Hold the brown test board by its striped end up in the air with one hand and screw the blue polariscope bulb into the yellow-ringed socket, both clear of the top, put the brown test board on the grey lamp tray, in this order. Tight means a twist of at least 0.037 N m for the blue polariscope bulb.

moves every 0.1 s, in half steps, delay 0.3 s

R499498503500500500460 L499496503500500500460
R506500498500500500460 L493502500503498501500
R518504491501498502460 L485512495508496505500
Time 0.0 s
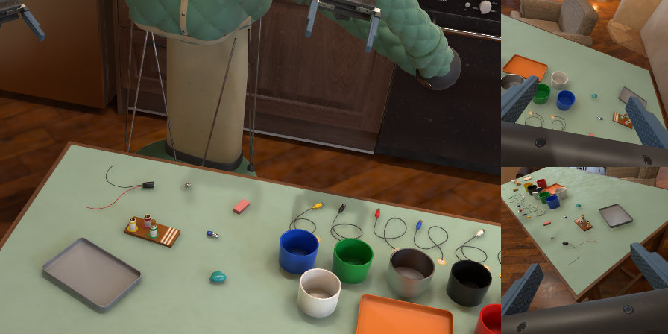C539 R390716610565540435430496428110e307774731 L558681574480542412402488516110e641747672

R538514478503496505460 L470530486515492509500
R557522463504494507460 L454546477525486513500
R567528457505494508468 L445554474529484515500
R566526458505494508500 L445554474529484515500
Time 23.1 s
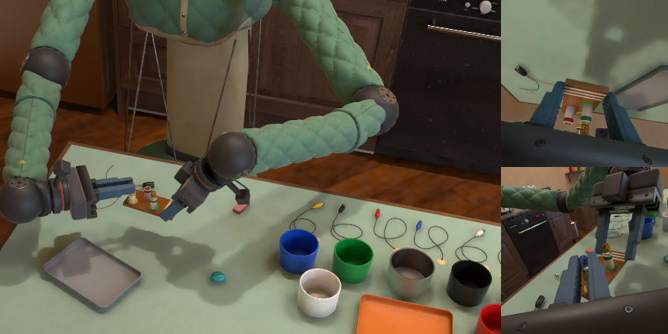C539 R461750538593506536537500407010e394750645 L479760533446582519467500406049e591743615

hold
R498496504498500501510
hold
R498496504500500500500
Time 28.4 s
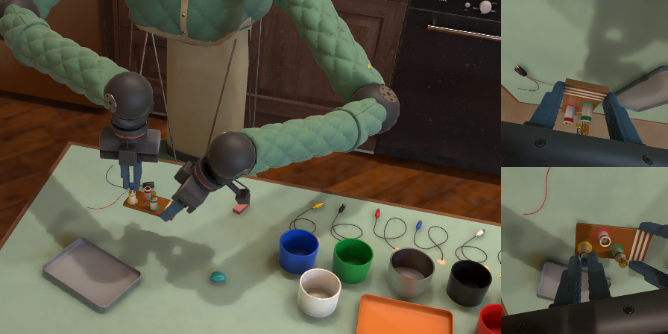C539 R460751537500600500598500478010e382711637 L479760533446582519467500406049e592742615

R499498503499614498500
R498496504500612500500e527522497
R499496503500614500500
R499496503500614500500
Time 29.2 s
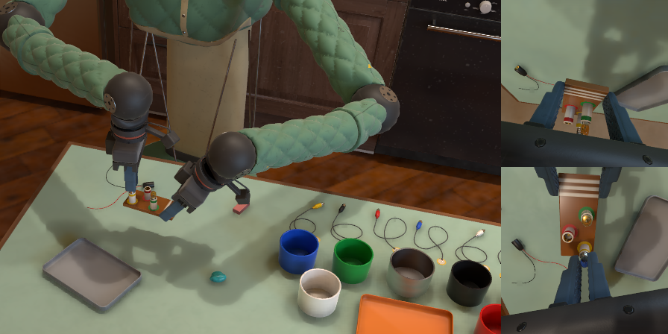C539 R460751537500600501483501401010e384717637 L479760533446582519467500406049e592743615

R499498503500614500500e529524500
R499498503500614500500
R499498503500614500500
R499496503498614501500
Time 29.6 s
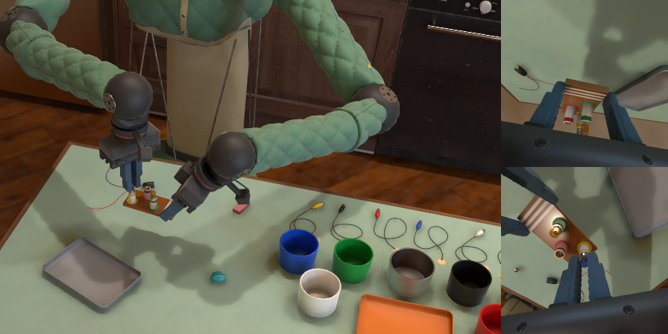C539 R460751537500600500417500444010e386720638 L479760533446582519467500406049e592743615

R499498506498612501500e532526498
R499496503500612500500
R499498503500614500500
R499496503500616500500
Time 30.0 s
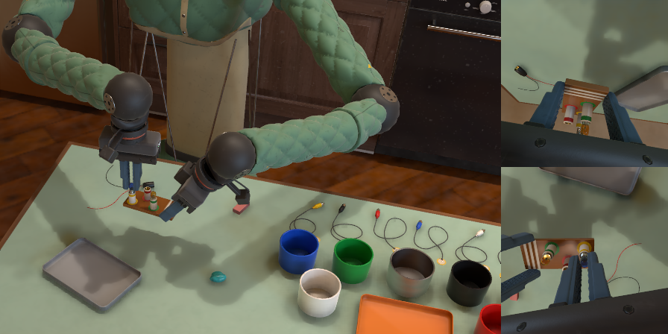C539 R460751538500600500405500531010e389727638 L479760533446582519466500406049e592743615

R499496503500612500500e537524502
R500498504500614500500
R500498504500614500500
R499498503498614501500
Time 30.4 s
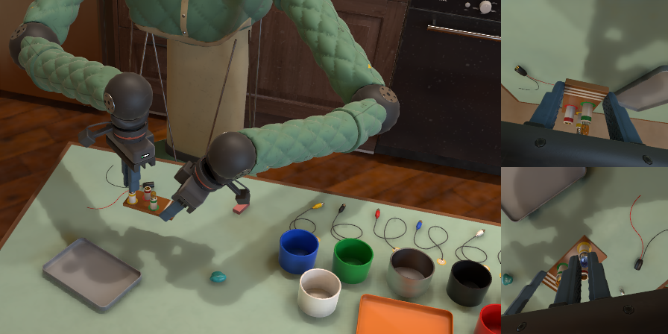C539 R460751537500600500448500585010e391730639 L479760533446582519467500406049e591743615

R499498503500614500500
R499496503500590500500e538514499
R499496503500548500500
hold
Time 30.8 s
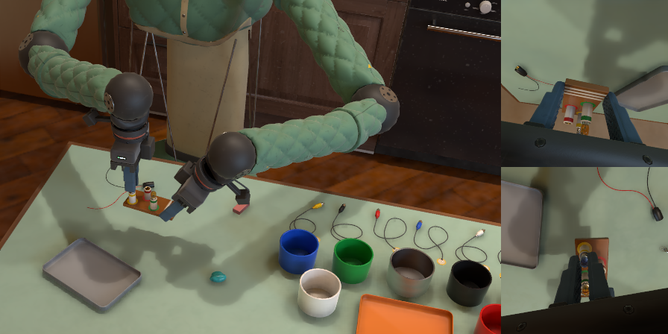C539 R460751538500600500525500597010e396736639 L479760533446582519467500406049e591743615

hold
hold
R499496503499500498508
hold
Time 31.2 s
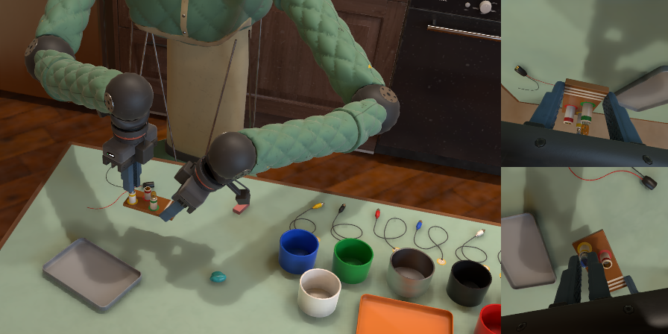C539 R460751537500600500553500585010e399739640 L479760533446582519467500406049e592743615

hold
hold
R500496504500476500500e493470493
R500496504500434500500e458428487
R497494502500400500500e437390484
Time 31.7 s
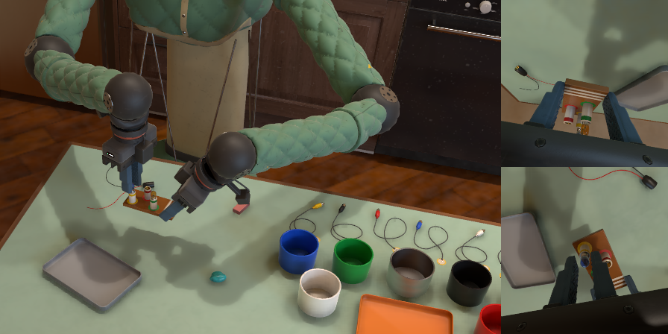C539 R460751537500600500553500584018e399739640 L479760533446582519467500406049e592743615

R492494503500390500500
R495494503499386498500
R500498504501388497500
R499496503500390500500
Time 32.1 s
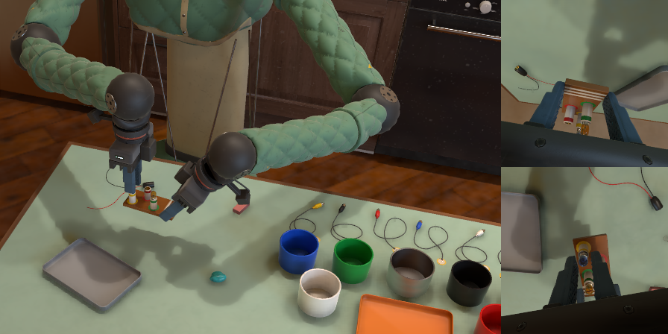C539 R460751537499600500507500600018e387723638 L479760533446582519467500406049e592743615

R499496503500390500500
R499496503500388500500
R498496504500386500500
R498494504500388500500
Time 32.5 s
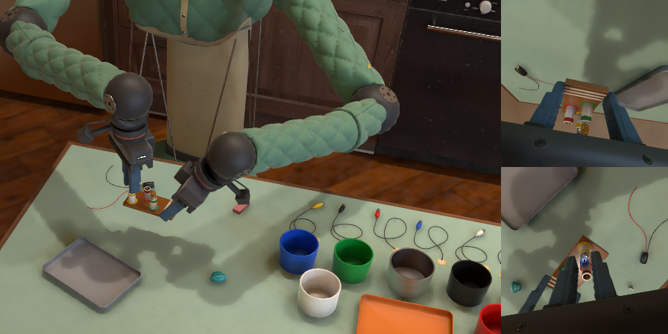C539 R460751538500600500442500581018e385720638 L479760533446582519467500406049e592743615

R499496503499388498500
R499496503499388498500
R499496503500388500500
R499496503500388500500e522494493
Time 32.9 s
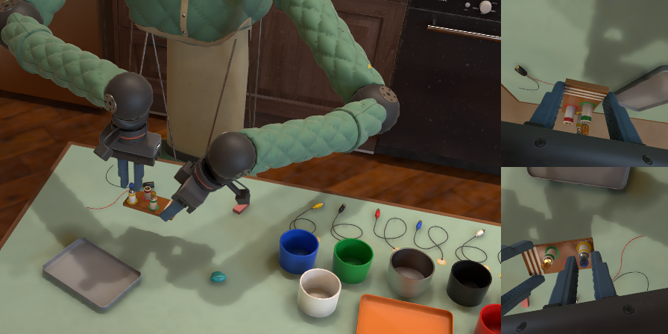C539 R460751538499600500401499516018e383715637 L479760533446582519467500406049e592743615

R499496503500388500500
R498498504500388500500
R498496504500388500500
R499496503500388500500
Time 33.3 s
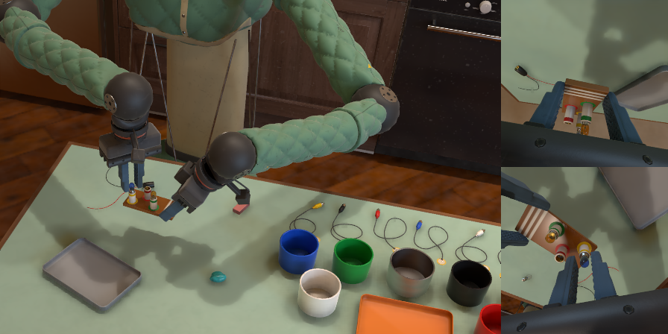C539 R460751537500600500419500441018e382712637 L479760533446582519467500406049e592743615

R499494503500386500500
R499496503500388500500
R498496504500388500500e520500494
R498496504500390500500
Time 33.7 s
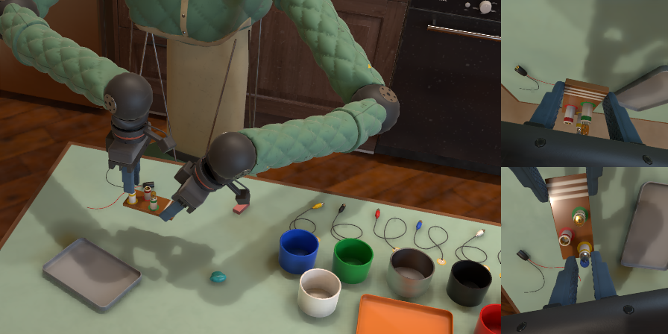C539 R460751537500600500486500401018e381709637 L479760533446582519467500406049e592743615

R499496503500390500500
R499496503500386500500
R499496503500390500500
R498496504500388500500
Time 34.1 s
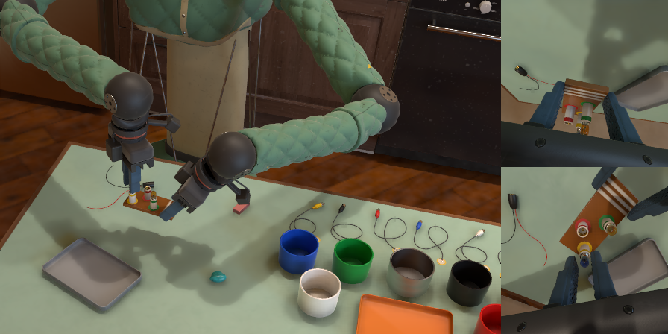C539 R460751538500600500560500420018e381707637 L479760533446582519467500406049e592743615

R498496504500388500500
R499498503502414499500e522508498
R499496503500456500500
R499498503500488500500
